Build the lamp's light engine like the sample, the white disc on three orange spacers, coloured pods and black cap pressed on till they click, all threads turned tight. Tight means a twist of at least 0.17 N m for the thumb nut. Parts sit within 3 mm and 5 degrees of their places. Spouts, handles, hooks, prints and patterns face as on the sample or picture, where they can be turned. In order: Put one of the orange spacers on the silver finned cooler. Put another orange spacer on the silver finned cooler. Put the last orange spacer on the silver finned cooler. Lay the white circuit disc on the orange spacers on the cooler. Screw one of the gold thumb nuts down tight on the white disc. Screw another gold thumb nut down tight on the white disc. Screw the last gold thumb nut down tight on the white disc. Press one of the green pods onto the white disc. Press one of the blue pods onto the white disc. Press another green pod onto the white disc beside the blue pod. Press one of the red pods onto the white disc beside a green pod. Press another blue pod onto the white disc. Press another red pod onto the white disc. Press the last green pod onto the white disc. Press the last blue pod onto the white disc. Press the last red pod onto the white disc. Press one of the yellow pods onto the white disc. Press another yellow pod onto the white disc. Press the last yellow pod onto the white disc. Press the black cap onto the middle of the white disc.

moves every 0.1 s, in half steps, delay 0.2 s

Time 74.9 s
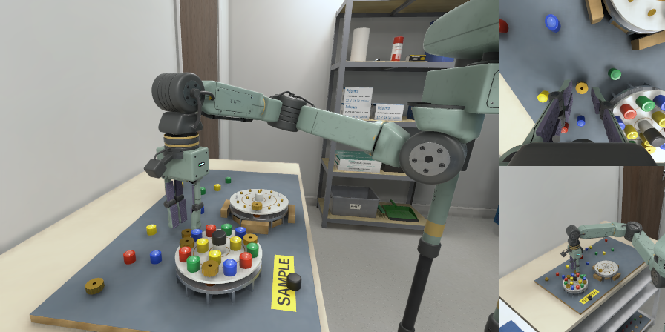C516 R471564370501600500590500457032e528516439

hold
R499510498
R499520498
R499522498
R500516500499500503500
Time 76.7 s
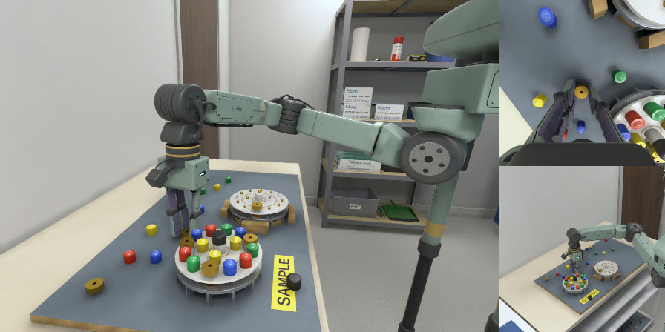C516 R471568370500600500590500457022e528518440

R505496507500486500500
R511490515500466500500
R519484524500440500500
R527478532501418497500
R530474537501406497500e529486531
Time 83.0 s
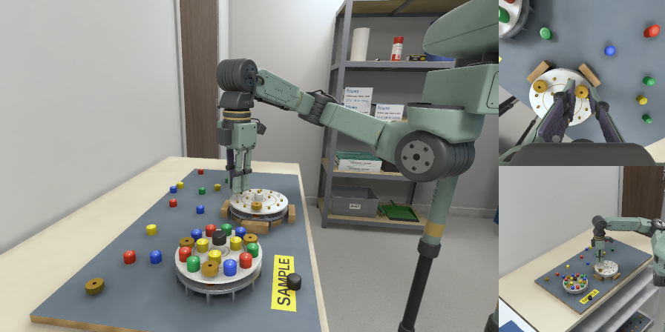C516 R495555399500600500434500575022e554515464

R500512500
R500516500
R500520500
hold
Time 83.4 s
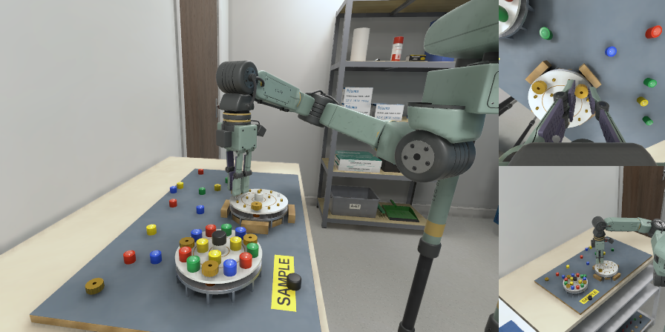C516 R494556399499600500433500574022e554515464

hold
hold
R501510502
R501502502
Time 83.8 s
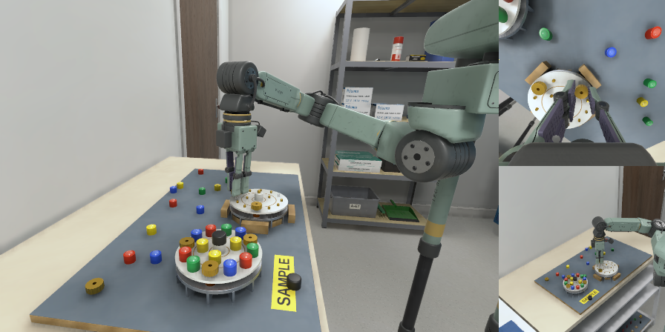C516 R494556399499600500433499574021e554516464

R501496502
R500492500
R500492500
R500496500
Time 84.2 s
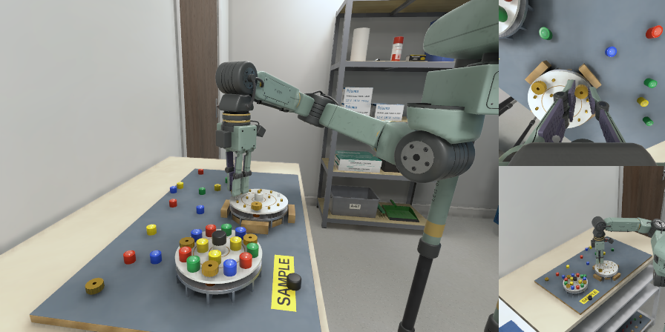C516 R494556399500600500433500574021e554515464

hold
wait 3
R503502501
R503504501
R501506502
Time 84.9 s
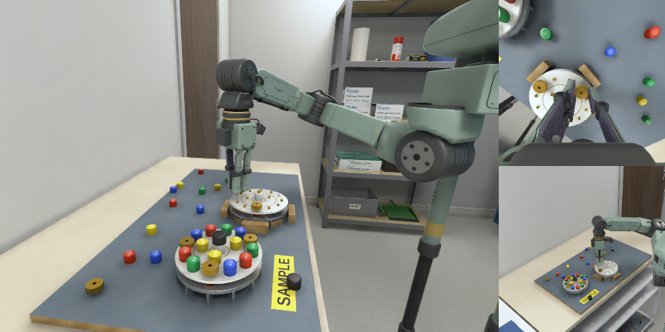C516 R494555399500600500433500574021e554515464

R500506500
R500508500
R500510500
R500508500
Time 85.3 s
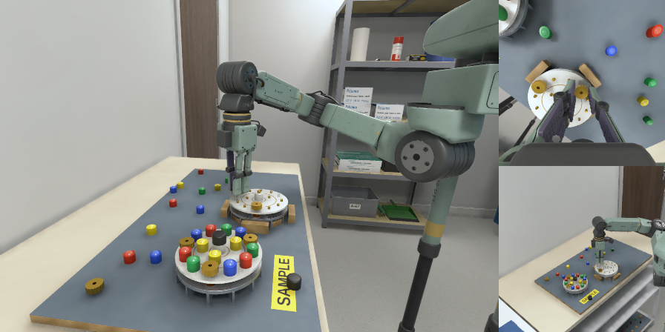C516 R495557399500600500433500574021e554516464

R500504500
hold
hold
R500502500500532500500
R500502500500566500500
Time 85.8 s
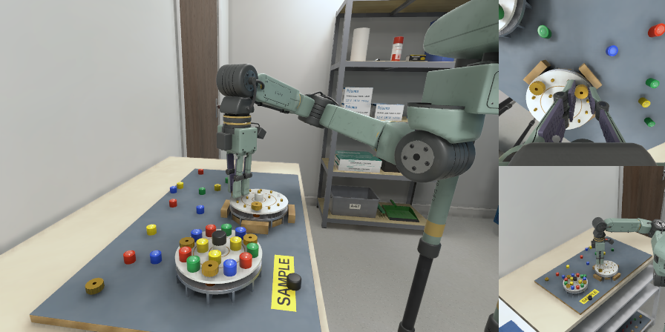C516 R495558399500600500433500574021e555516464

R500502500500590500500
R500502500500602500500
R500502500500608500500e512464497
R499502498500610500500
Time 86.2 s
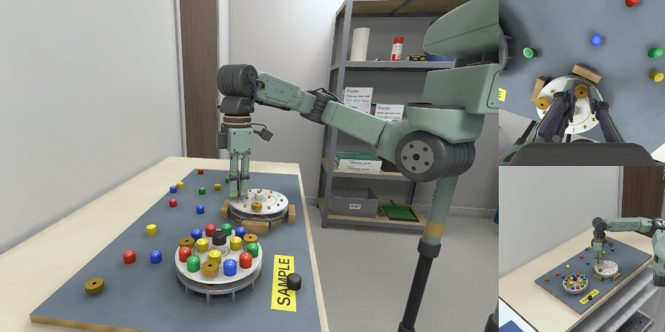C516 R495558399500600500488500599021e556512464

R499502498500610500500
R499502498500610500500
R500502500500612500500
R500502500500612500500e505486498
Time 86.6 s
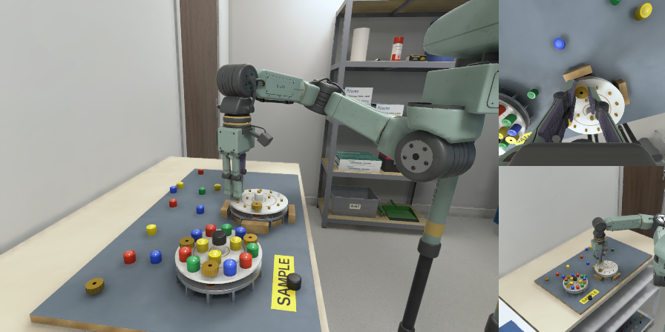C516 R495558399500600500564500577021e558504463

R499502498500610500500
R499502498500612500500e500500500
R499502498500610500500e498504501
R499502498500610500500e500498500
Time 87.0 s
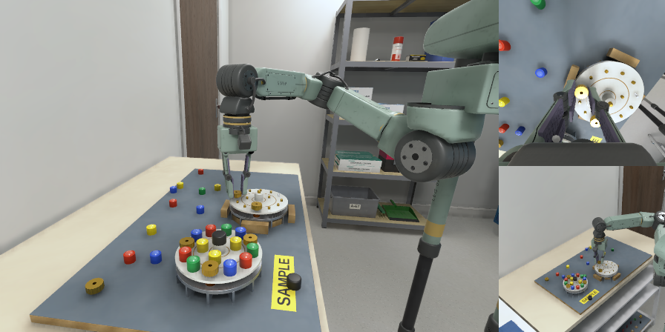C516 R495558399500600500600500505021e559501462

R499502498500610500500e501502502
R497502499500610500500e498504501
R497502499500610500500e496508502
R497500499500612500500e502496499
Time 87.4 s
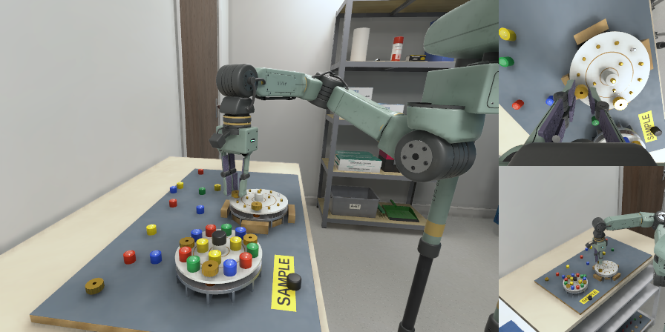C516 R495558399500600500573500431021e559501462

R498500501500610500500e498504501
R498500501501612502500e499498498
R498500501501610502500e500500500
R498500501500610500500e500500500
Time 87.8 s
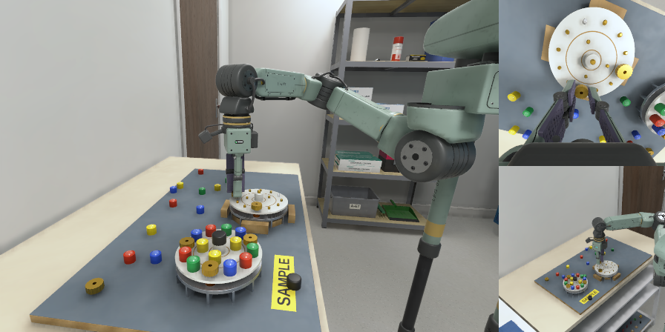C516 R495558399500600500498500400021e559501462

R498500501500610500500e501494497
R498500501500612500500e500500500
R500500500500612500500e500500500
R500500500500612500500e496506500
